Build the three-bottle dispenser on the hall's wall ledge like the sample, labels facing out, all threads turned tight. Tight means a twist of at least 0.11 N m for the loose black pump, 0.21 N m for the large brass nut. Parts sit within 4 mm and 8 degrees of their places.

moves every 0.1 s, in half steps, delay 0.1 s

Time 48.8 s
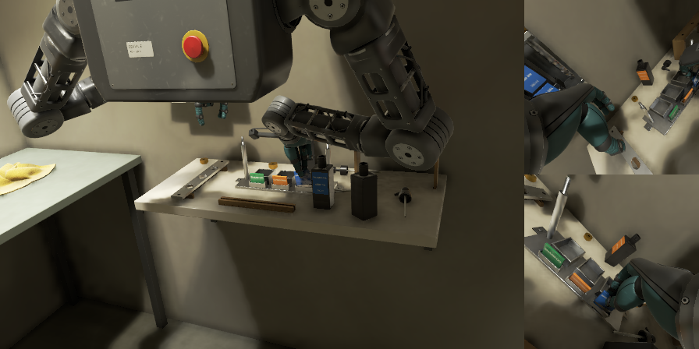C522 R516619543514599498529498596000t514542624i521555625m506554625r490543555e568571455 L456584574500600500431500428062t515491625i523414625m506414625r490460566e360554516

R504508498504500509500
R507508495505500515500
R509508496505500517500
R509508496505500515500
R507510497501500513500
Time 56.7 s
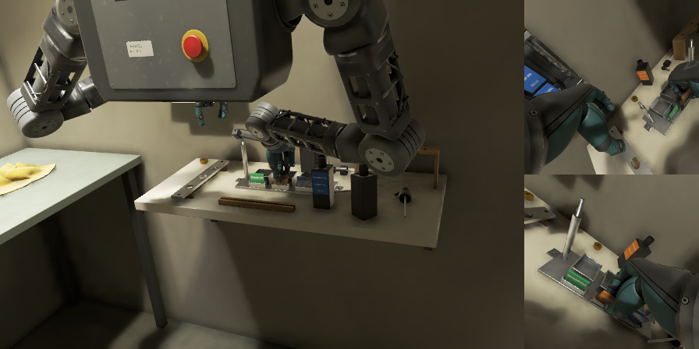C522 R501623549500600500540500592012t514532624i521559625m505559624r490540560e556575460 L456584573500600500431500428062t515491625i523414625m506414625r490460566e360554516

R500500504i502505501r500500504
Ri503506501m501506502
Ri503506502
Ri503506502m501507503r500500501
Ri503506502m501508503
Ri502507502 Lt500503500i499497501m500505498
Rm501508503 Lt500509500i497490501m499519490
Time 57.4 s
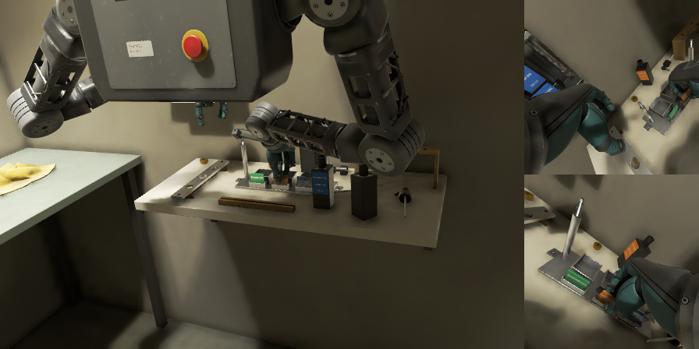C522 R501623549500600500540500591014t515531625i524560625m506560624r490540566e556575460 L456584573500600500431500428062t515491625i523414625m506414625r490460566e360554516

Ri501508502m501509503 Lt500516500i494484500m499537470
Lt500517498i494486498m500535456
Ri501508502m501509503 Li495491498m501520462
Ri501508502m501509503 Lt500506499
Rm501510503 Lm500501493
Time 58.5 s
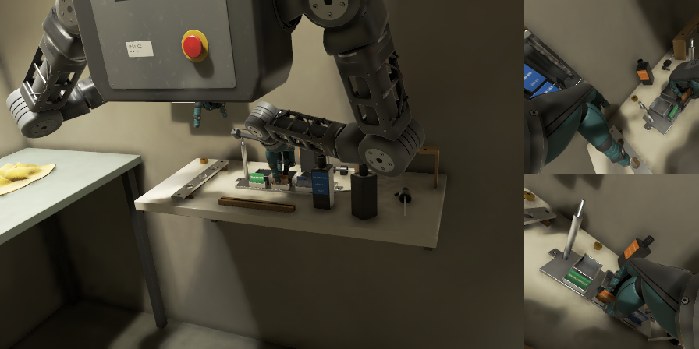C522 R501622549500600500540500591018t515531625i524564626m507565626r490540566e556575460 L456585574500600500432500427061t515506624i515403626m506456575r490460566e360554516

R500438500i499496499m499496499e509492516 L470534522499470494500t500488500i500509499
R498434501i499493499m499492498e508492518 L467540523498466495500t500486500i500513500
R501440502i499494499e503494516 L466540528499464494500i500513500
R500468500 L466542526499462494500t501492500i501507500m500500499
R500496500m500498499 L465542524500462496500t500499500i500503500
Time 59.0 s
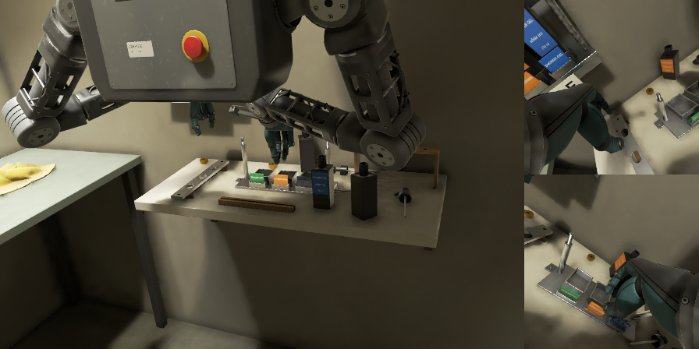C522 R501607550500600500540500592017t515531625i524563626m506564626r490540566e558574464 L448594580505600499455502411030t515484624i515421625m506456575r490460566e360559507

L465542524500464496500t500499500i500505500
L464542527499464494500t501487497i501516497m500500498r500500498
L464542527499464494500t500495499i500505499m501500500r499500500
L466540526500462496500t500502501i500495501m500500501r500500501
L465540524500462496500
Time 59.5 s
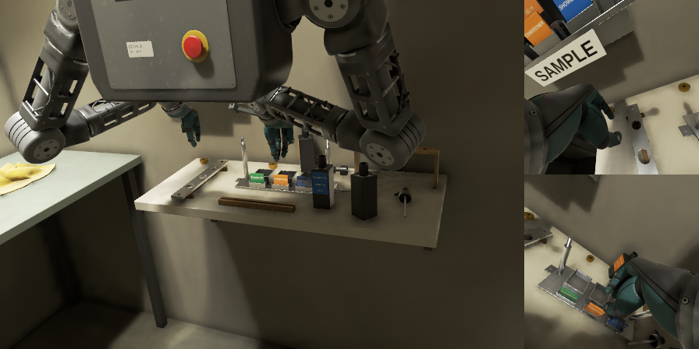C522 R501606550500600500540500592016t515531625i524562626m506562625r490540566e558574464 L439605587511599501488502401014t516474623i516434624m506457573r490460565e366565498

L465542524499464494500t500505501
L465542524499464494500e529520487
L466540526499464494500
L469540524498468496500
L475542518498472496500
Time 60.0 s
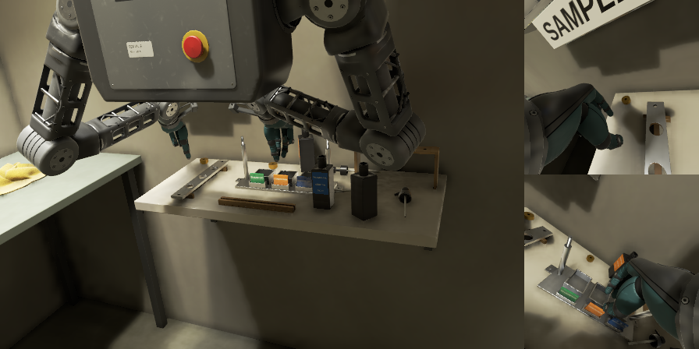C522 R501606550500600500540500592016t515531625i524562626m506562625r490540566e558574464 L429616594515599504523501403026t515481625i516425626m506457574r490460566e374571493

L483540512501482497500
L492536506500492500500
L496522502
hold
hold
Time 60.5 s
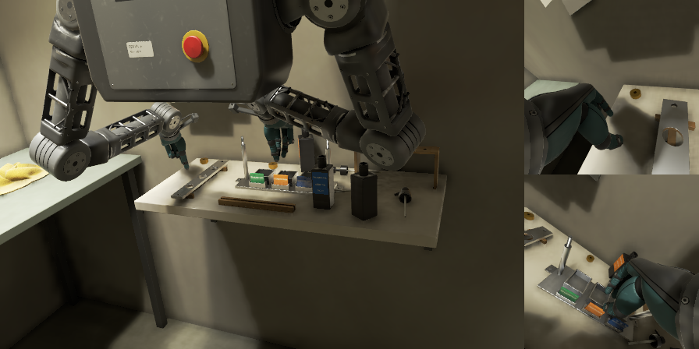C522 R501606550500600500540500592016t515531625i524562626m506562625r490540566e558574464 L426626597516599506536500407026t515481624i516425626m506457574r490460566e379574492

hold
hold
L509502516
L516504532
L522504545
L522506549
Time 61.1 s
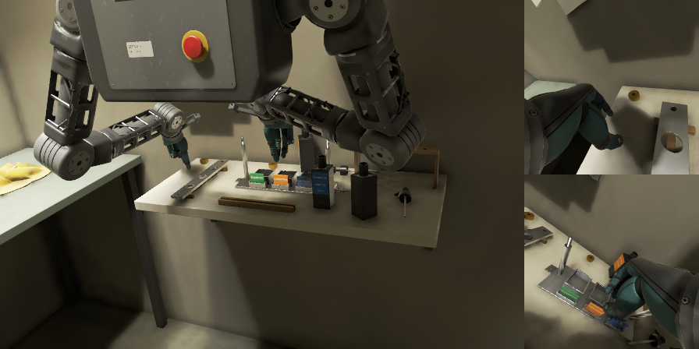C522 R501606549500600500540500592016t515531625i524562626m506562625r490540566e558574464 L427626599516599506536500407026t515481624i516425626m506457574r490460566e381575495

L523506551
L523504551499500498500e525500548
L519504544e521498543
L514504533
L510502518
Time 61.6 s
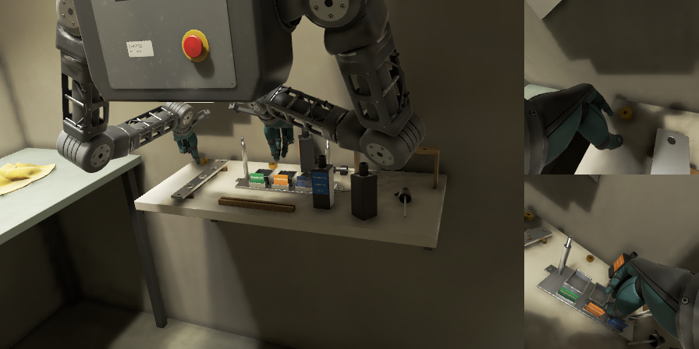C522 R501606550500600500540500592016t515531625i524562626m506562625r490540566e558574464 L433628612516598505536499407026t515481624i516425626m506457574r490460566e389576507

hold
hold
hold
hold
L503504507
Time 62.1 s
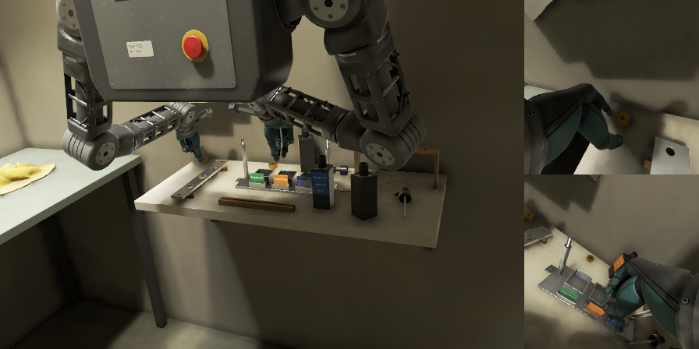C522 R501606550500600500540500592016t515531625i524562626m506562625r490540566e558574464 L434628615517598505536499407026t515481624i516425626m506457574r490460566e390576509

L506508515
L510512518
L512516517501500502500
L514516511
L514512507
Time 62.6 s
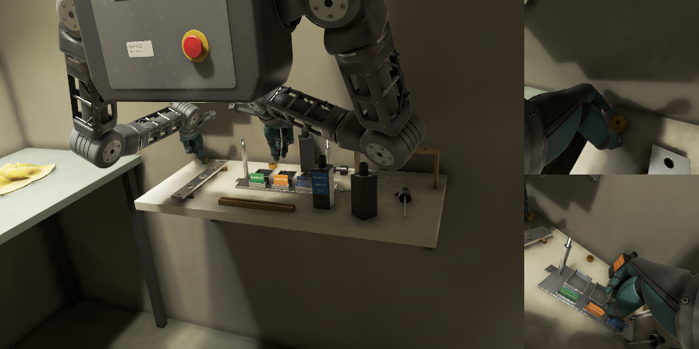C522 R501606550500600500540500592016t515531625i524562626m506562625r490540566e558574464 L437631619516599505536499407026t515481624i516425626m506457574r490460566e393576512

L508508503
hold
hold
Lt500494500i500506500
hold
Li500506500
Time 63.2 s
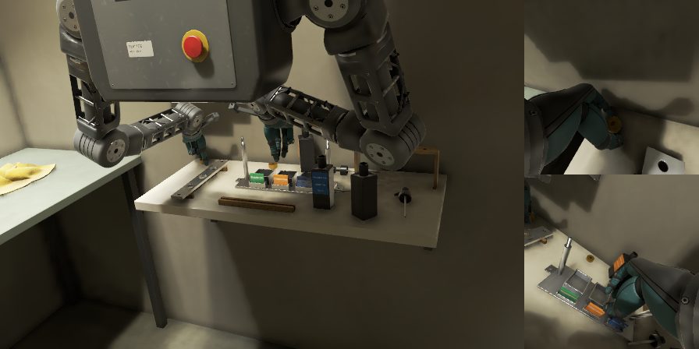C522 R501606550500600500540500592016t515531625i524562626m506562625r490540566e558574464 L438632619516599506536499407026t515482624i516425626m506457574r490460566e395577513

Lt500495500i500506500
Lt500496500i500506500
Lt500496500i500507500
Lt500497499i500505498
L500500500t500491498i501510497m500500498r500500498
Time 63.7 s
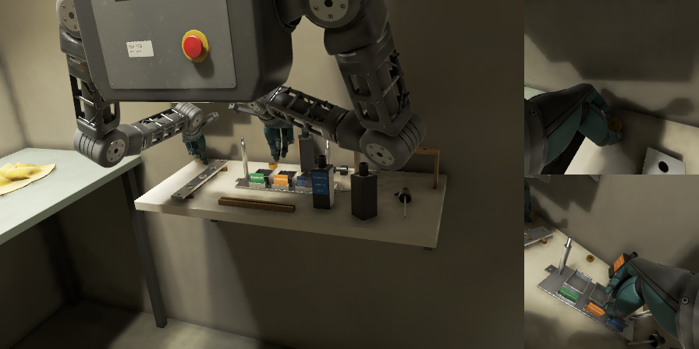C522 R501606550500600500540500592016t515531625i524562626m506562625r490540566e558574464 L438632620516599506536500407015t515475625i515433626m506457574r490460566e395577513

Lt501485496i502514495m500500497r500500497
Lt501484496m500500497
Li502514496m500500497r500500497
Lm500500497r500500497
Lm500500497
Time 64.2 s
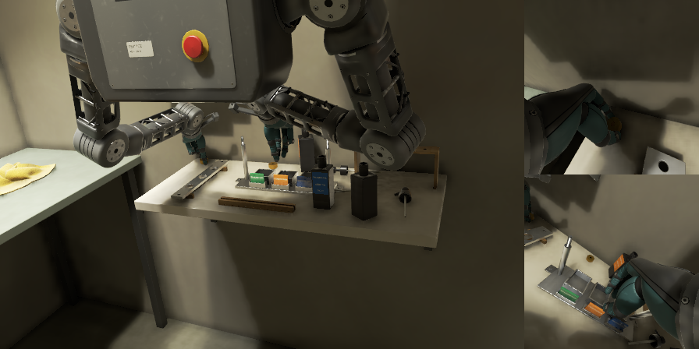C522 R501606550500600500540500592016t515531625i524562626m506562625r490540566e558574464 L438632619516599506536499407013t515474624i516435625m506456571r490460563e395577513

Lm500500497r500500497
hold
L499500498t503485496m500500497r500499497
L494496485
L487492471m500500497r500499498
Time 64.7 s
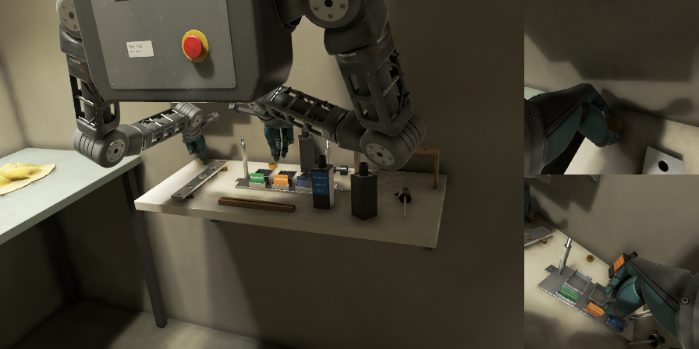C522 R501606550500600500540500592016t515531625i524562626m506562625r490540566e558574464 L438632619516599506536500407013t514474624i516435625m506456566r490459558e395577513

L481490458
L479488452
L478486451m500499499r500499499
L478486451e464494459
L479488452e464492459
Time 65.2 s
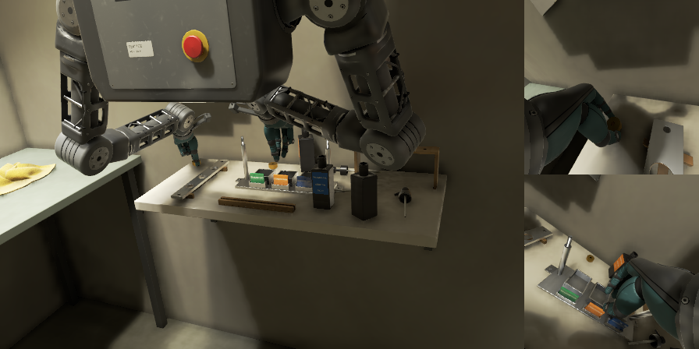C522 R501606549500600500540500592016t515531625i524562626m506562625r490540566e558574464 L433629607516599506536500407013t515473624i516434625m506456563r490458556e388577503

L479488452e469492459
L481490458e475492463
L486488467e479494472
L497476479e486496484
L511464484
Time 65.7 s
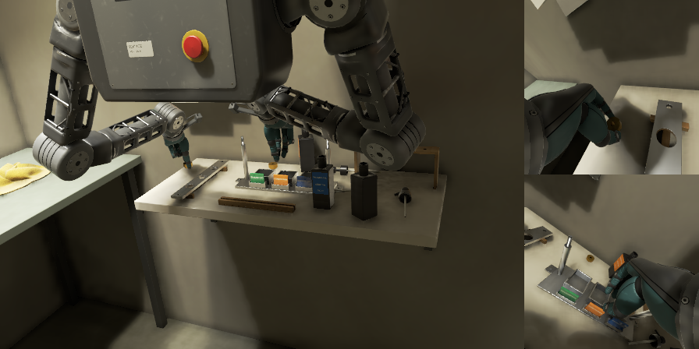C522 R501606549500600500540500592016t515531625i524562626m506562625r490540566e558574464 L428626597516599506536500407013t515473624i516434625m506455563r490458556e380575493

L538468472
L563482450
L579492437
L585496434e536514473
L584500437
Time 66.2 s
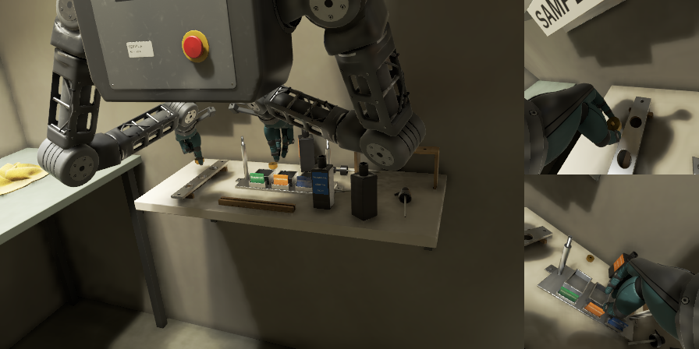C522 R501606549500600500540500592016t515531625i524562626m506562625r490540566e558574464 L442620585516599506536500407013t515473624i516434625m506455563r490458556e385577488

L578508439t504485496i501514496r500499500
L562526451
L541544469
L519548487
L507542495
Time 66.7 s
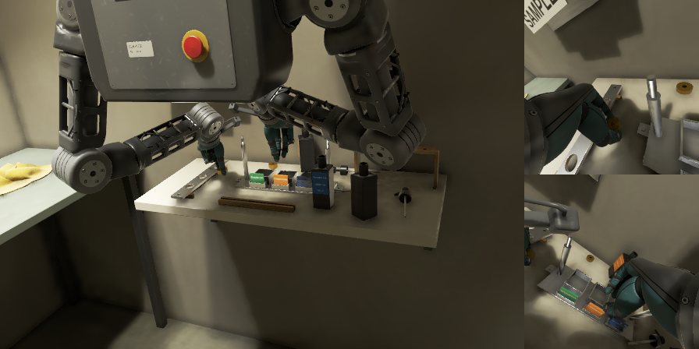C522 R501606550500600500540500592016t515531625i524562626m506562625r490540566e558574464 L458626572516599506536500407014t517473624i515434625m506455563r490457556e394580482

L500524500
L500508500t500485496
hold
hold
hold
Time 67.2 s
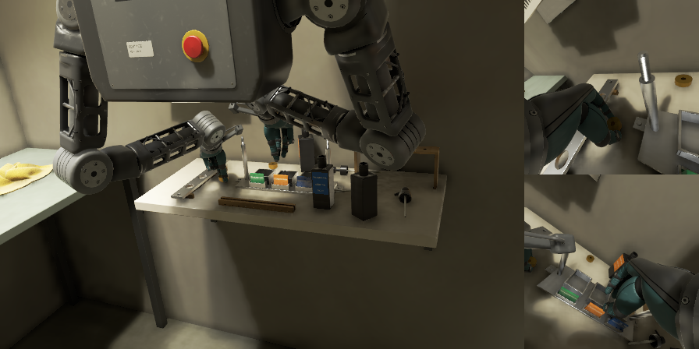C522 R501606550500600500540500592016t515531625i524562626m506562625r490540566e558574464 L459630572516599506536500407013t515473624i515434625m506455563r490457556e395580481

L498504501
L498506501e493498505
L500508500
L500508500
L500510500
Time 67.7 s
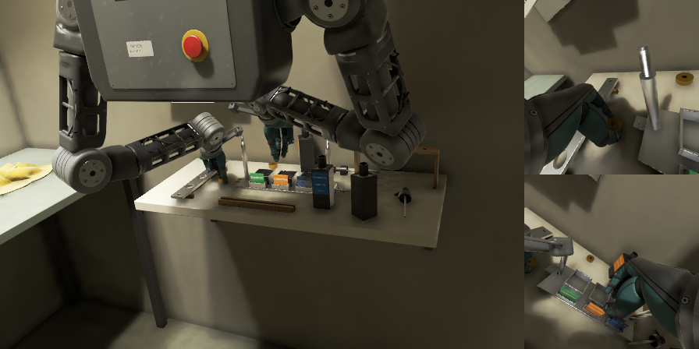C522 R501606550500600500540500592016t515531625i524562626m506562625r490540566e558574464 L458632572516599506536499407013t515473624i515434625m506455563r490457556e394580482

L500508500
L500500500
hold
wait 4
Lt501491498i501509498
Lt500499500i500502500
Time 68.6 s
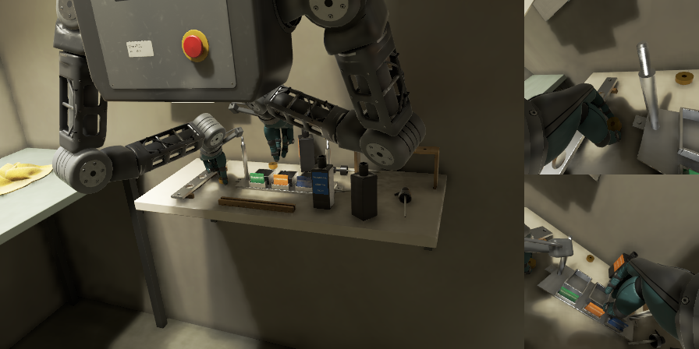C522 R501606550500600500540500592016t515531625i524562626m506562625r490540566e558574464 L459632572516599505536499407013t515473624i515434625m506455563r490457556e395580481

Lt500502500i500498500
Lt500504500i500496500
Lt500507500i500492500m500500502r500501501
Lt500507500i500493500m500501506r500501505
Lt500507500r500503507
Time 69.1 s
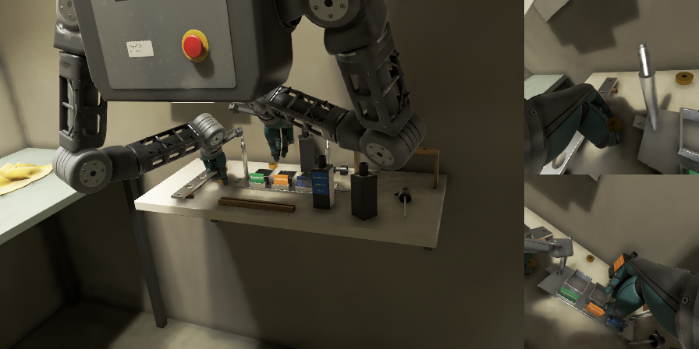C522 R501606550500600500540500592016t515531625i524562626m506562625r490540566e558574464 L459632572516599506536499407020t514477624i515430626m506455563r490457556e395580481

Lt501505500m500500506r500502507
Lm500500506r500501505
Li500501500
Lt501500500
Lt500498500i500503500r500500501
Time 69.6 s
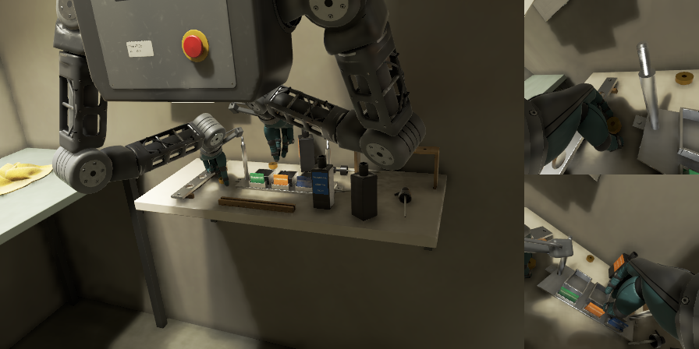C522 R501606550500600500540500592016t515531625i524562626m506562625r490540566e558574464 L459632572516599506536499407029t515484624i515425626m506456572r490460565e395580481

Lt500493500i501507499m500500499r500500499
R502500499500498500500t500492500i500508500m500509500 L500494500t500489499i501510498m500500497r500500497
R508496499500492500500t500480500i500518500m500520500 L500480500t500498500i500498500m500500501r500500501
R516492497500484500500t500478499i500520499m500520500 L500464500
R523492497500478500500i500515499m500515500 L500454500
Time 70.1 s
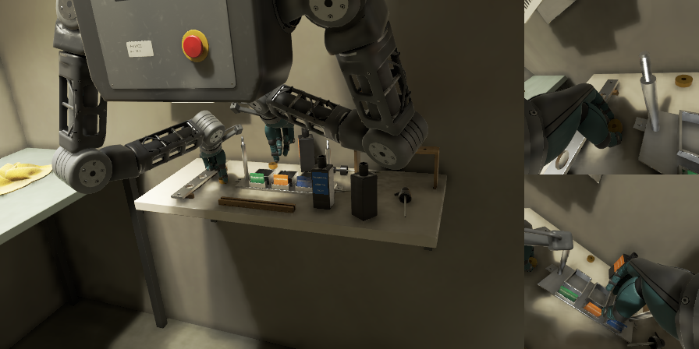C522 R502606549500600500538500593032t515524625i524570626m506571625r490540566e559573463 L459630572516599506536500407017t516477624i516432624m506457572r490459564e394580481

R514496498500484500500 L500468500
R504498500i500503500
hold
R500500500500498500500 L500496500
R508498499500494500500 L500480500
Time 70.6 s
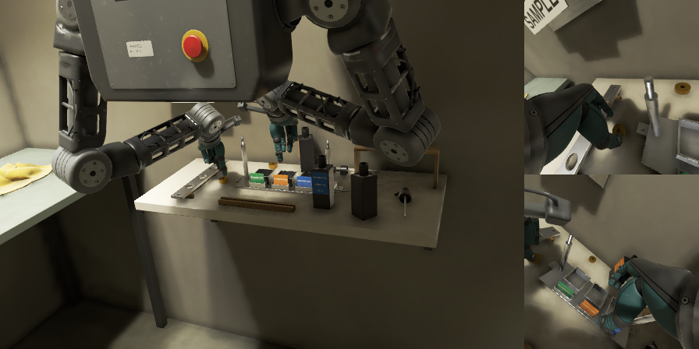C522 R505605549500600500528500596063t514508624i524585625m506585625r490540566e564571462 L458624572516599506536499407024t515480624i515426625m506456574r490459566e394580481

R514494498500486500500 L500460500
R523490498500476500500 L502436499
R531488497500468500500 L502424499
R537488495500464500500 L502448499
R537486495501464502500 L500482500
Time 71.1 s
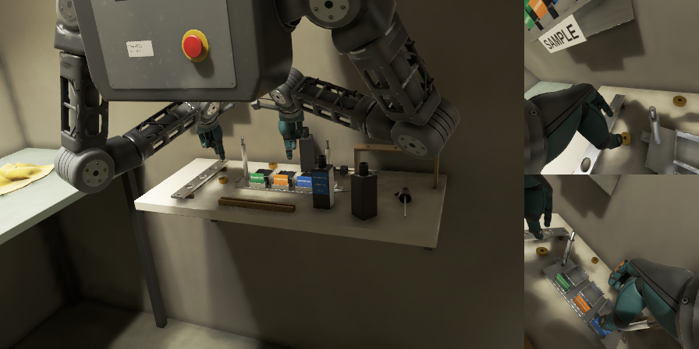C522 R511603548500600500508500600063t514508624i524586625m506586625r490540566e572568459 L459610572516598506536500407024t515480624i515426625m506456574r490459566e395580482

R535486495501464502500
R535486495500462500500
R534486492500462500500
R532486488498464501500
R529486487498464501500
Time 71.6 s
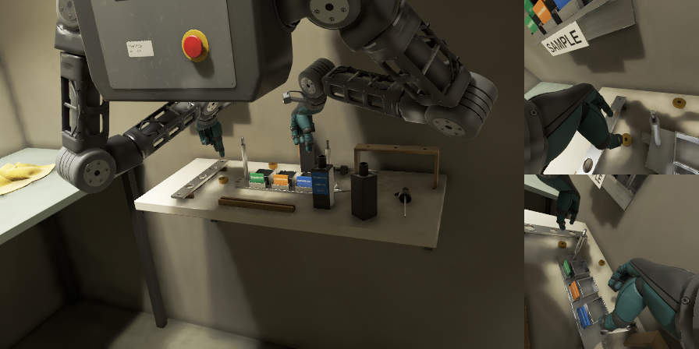C522 R520599546500600501473499596063t514508624i524586625m506586625r490540566e586558454 L458609572516599506536499407024t515480624i515426625m506456574r490459566e396580483

R526486484501462502500 L500500500
R524486481501462502500
R523486477500462500500
R519486474500462500500
R516486471500464500500
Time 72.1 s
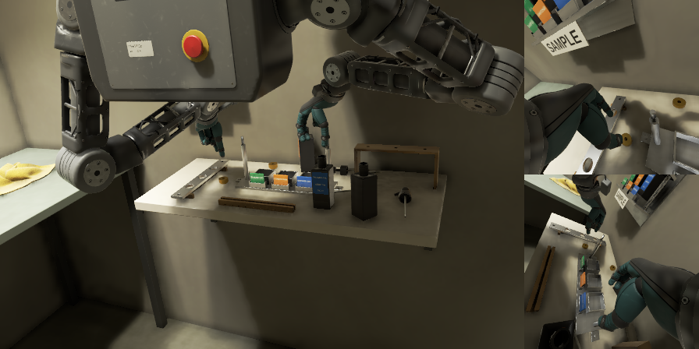C522 R527595541500600501441499581063t514508624i524586625m506586625r490540566e596547450 L458609572516599506536499407024t515480624i515426625m506456574r490459566e396580483

R515486469498464501500
R512486468498462501500
R512486467500462500500
R511486465500462500500
R512488467500464500500
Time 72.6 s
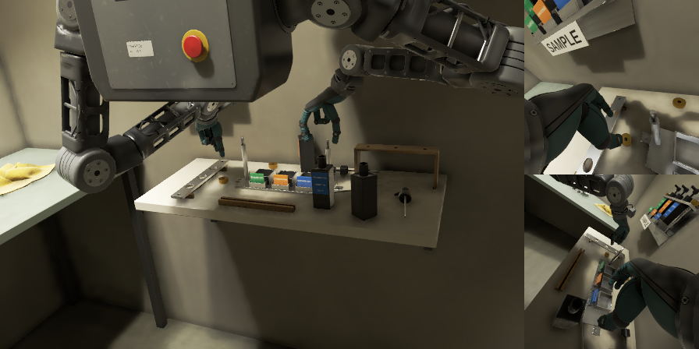C522 R530591533500600501417499556063t514508624i524586625m506586625r490540566e601539446 L458609572516599506536499407024t515480624i515426625m506456574r490459566e396580483

R509490472500468500500
R506502480498476501500
R503514488498486501500
R501514493500494500500e501496502
hold
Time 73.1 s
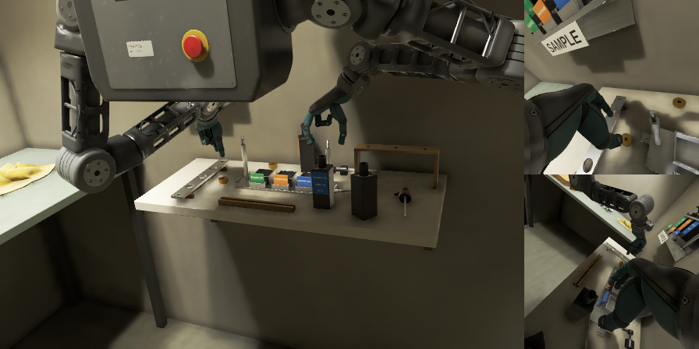C522 R532591527499600501407499537063t514508624i524586625m506586625r490540566e603536444 L458609572516599506536499407024t515480624i515426625m506456574r490459566e396580483

hold
hold
hold
R491510489500504500500
R484520479500508500500
R480528474498510501500
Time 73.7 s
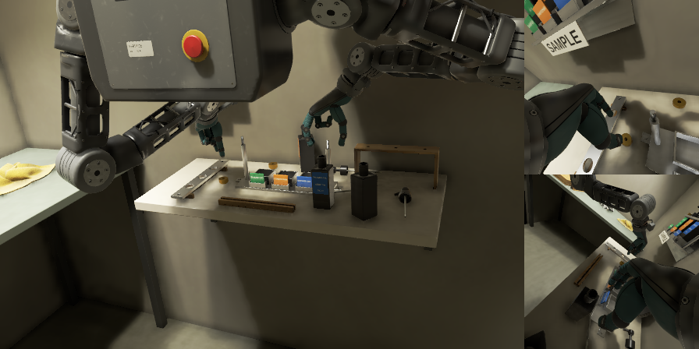C522 R532592527500600501407499536063t514508624i524586625m506586625r490540566e603536443 L459609572516599506536500407024t515480624i515426625m506456574r490459566e396580483

R481532478500508500500
R486534484500506500500
R494534492
R499536498
R500536500
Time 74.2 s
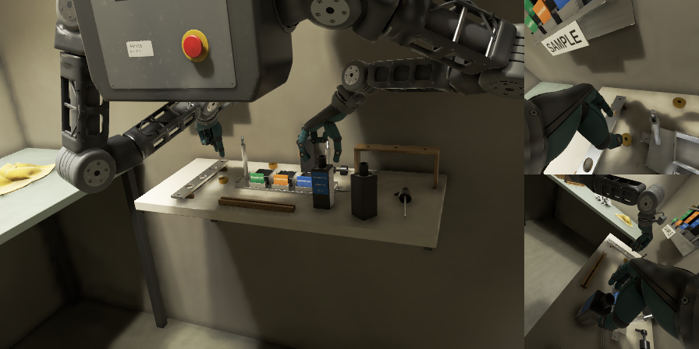C522 R528601521500600501410499543063t514508624i524586625m506586625r490540566e602538440 L458609572516599506536499407024t515480624i515426625m506456574r490459566e396580483

R499532498
R500528500
R500516500
R500506500
hold
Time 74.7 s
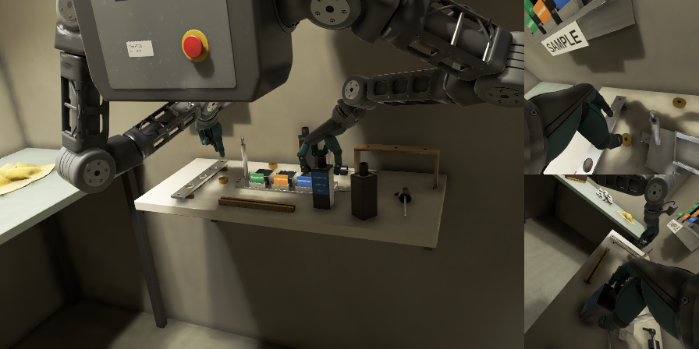C522 R528609521499600501410499543063t514508624i524586625m506586625r490540566e600541440 L458609572516599506536500407024t515480624i515426625m506456574r490459566e396580483

Rt501507500i500494500m500495500
hold
Ri500495500m500495500
Rt500505500i500495500m500495500
Ri500495500m500495500
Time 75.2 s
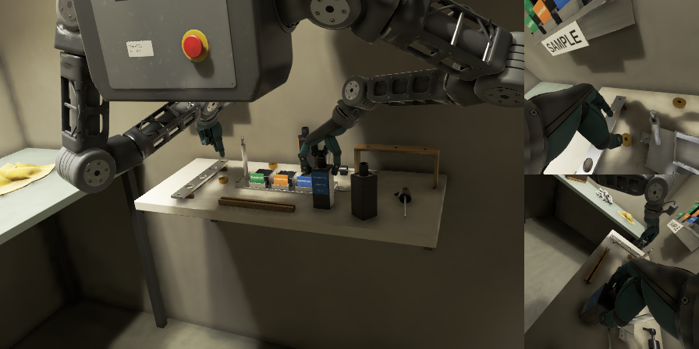C522 R528609521500600501410499543051t515514624i524580625m506581625r490540566e600541440 L458609572516599506536499407024t515480624i515426625m506456574r490459566e396580483

Rt500504500i500495500m500495500
Rt500504500i500495500m500495500
Rt500499500i500499500m500495500
Rt500505500i500498500m500498499
Rt501517498i499494499m500494498r500500497
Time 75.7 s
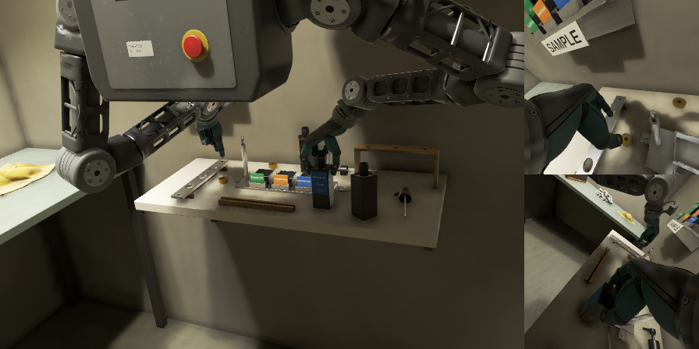C522 R528609521500600501410499543043t515516624i524575625m506575626r490540566e600541440 L458609572516599506536499407024t515480624i515426625m506456574r490459566e396580483

Rt502528493i499488497m499490496
Rt502528493i498487497m499487496r500500497
Rt502529492i498484496m499485495r500500497
hold
Ri499484497r500500497
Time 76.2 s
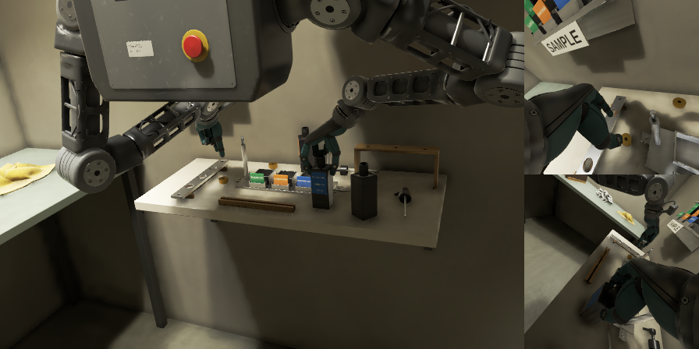C522 R528609521500600501410499543040t515519624i523574625m506574625r490540562e600541440 L458609572516599506536499407024t515480624i515426625m506456574r490459566e396580483

Rm500485496r500501497
hold
R500496500r500501497
R500480500
R501462502
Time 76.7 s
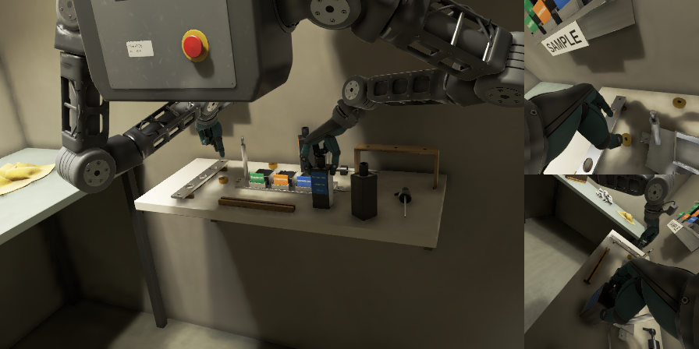C522 R528609521500600501410499543040t515519624i524574625m506574625r490541558e600541440 L458609572516599506536499407024t515480624i515426625m506456574r490459566e396580483

R499440512503500501500r500501499
R497428528503500503500
R491436554506498504500
R486452578511498504500
R484470592512498503500
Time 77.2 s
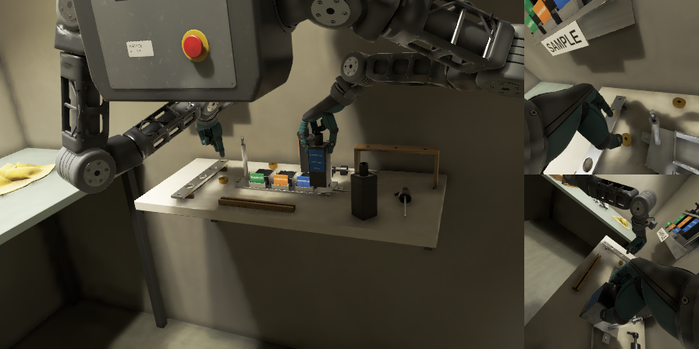C522 R527594527498600504409497542040t515519624i524574625m506574625r490542556e602539444 L459609572516599506536499407024t515480624i515426625m506456574r490459566e396580483

R486484592512498503500
R487510575511498504500
R491532554508498503500
R494542527e486514517
R500536509
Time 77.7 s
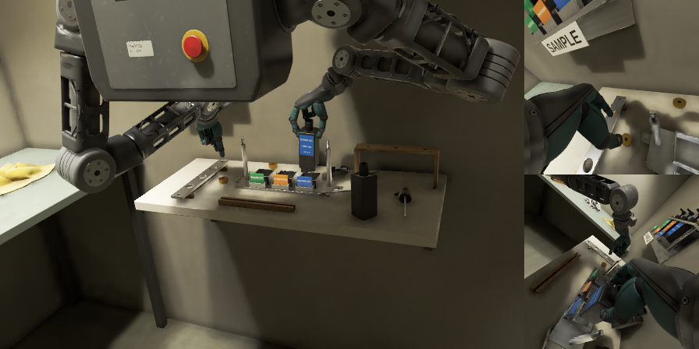C522 R523593548494599513409490540040t515519624i524574625m506574625r490543556e595545458 L458609572516599506536500407024t515480624i515426625m506456574r490459566e396580483

R503520501
R499508498
R500500500502500499500
R500500500
hold
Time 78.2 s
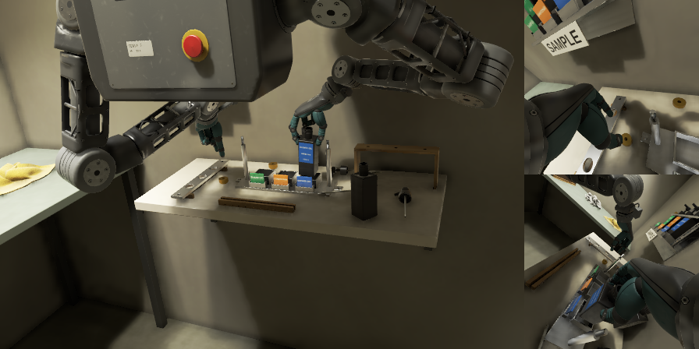C522 R523598550494599514409489539040t515519624i524574625m506574625r490543556e594546459 L458609572516599506536499407024t515480624i515426625m506456574r490459566e396580483

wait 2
R500502500
R502506499501498502500t501529492m500486496r500501499
R502510499501496502500
R502510499
R501510497
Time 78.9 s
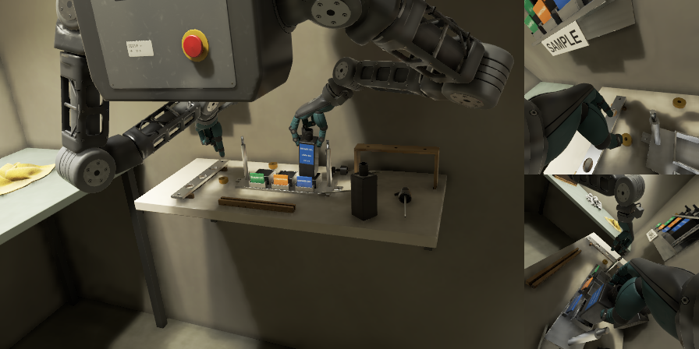C522 R523599550494599515408489538040t515519624i524574625m507574626r490543555e594546459 L458609572516599506536499407024t515480624i515426625m506456574r490459566e396580483

R502506495
R503502492
R504500494498500501500
R500502500493500499500
R497504508489500496500
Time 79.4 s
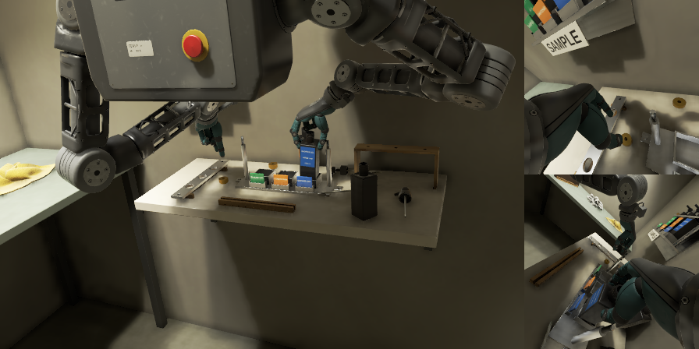C522 R523600549494599514408488538040t514519624i524574625m507574626r490543555e594547457 L458609572516599506536499407024t515480624i515426625m506456574r490459566e396580483

R496506511489500496500
R496506511491500495500
R498506510491500495500
R498506510492500497500
R497508508494500496500
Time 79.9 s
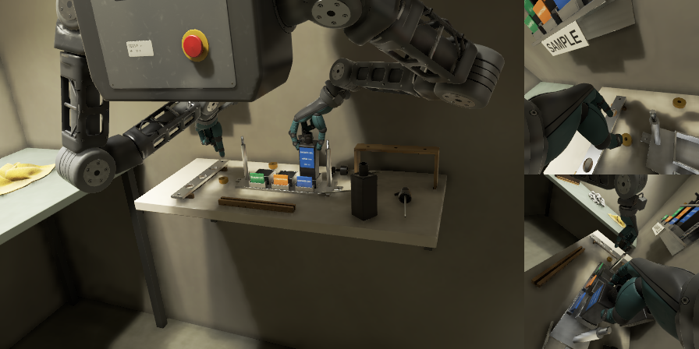C522 R523602550496600506408494539040t514519624i524574625m507574626r490543555e592547463 L458609572516599506536500407024t515480624i515426625m506456574r490459566e396580483

R498508505495500498500
R498510505
R500510504497500499500
R499512503t503529492
R498510501
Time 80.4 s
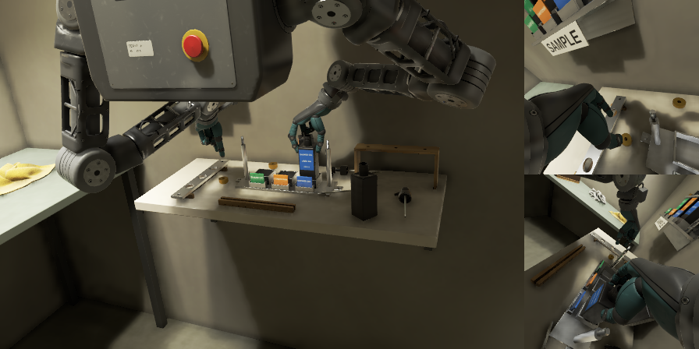C522 R522605552498600501408498539040t514519624i524574625m507574626r490543555e590548467 L459609572516599506536499407024t515480624i515426625m506456574r490459566e396580483

R499510498
R500508500
R500508500
R500506500
hold
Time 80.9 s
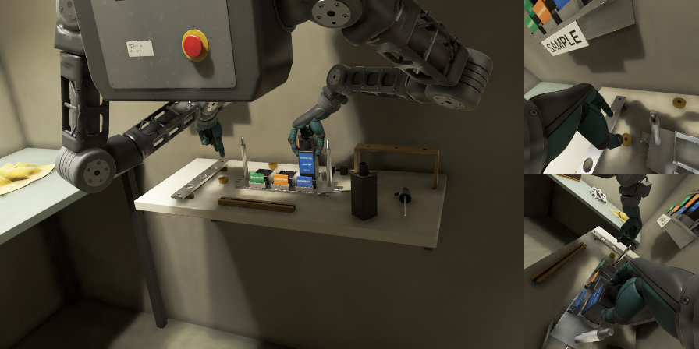C522 R522607552498600501408498539040t514519624i524574625m507574626r490543555e589549467 L458609572516599506536499407024t515480624i515426625m506456574r490459566e396580483

hold
R500500500
hold
Rt504529492
hold
R500500500
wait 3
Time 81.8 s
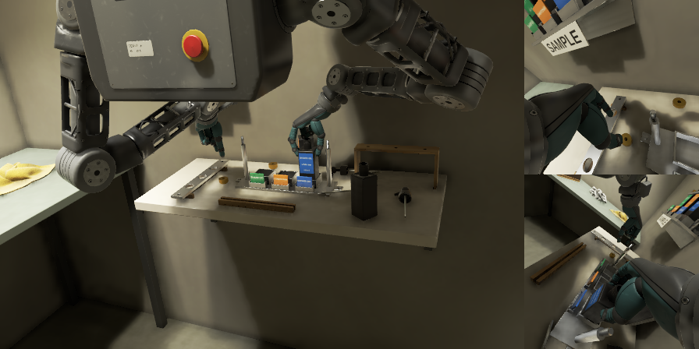C522 R522607552499600501408498539040t515519624i524574625m507574626r490543555e589549467 L458609572516599506536499407024t515480624i515426625m506456574r490459566e396580483

Rt502521495i499489498m499490497
Rt501506499i500497499m500497499
Rt500499500i500501500m500501500
Rt500497500i500503500m500503500
Rt500495500i500505500m500505500r500500501
Rt500495500i500506500m500506500r500498505
Rt500497500i500503500m500503500r500499505
Rt499500500r500499505
Rt500501500r500499505
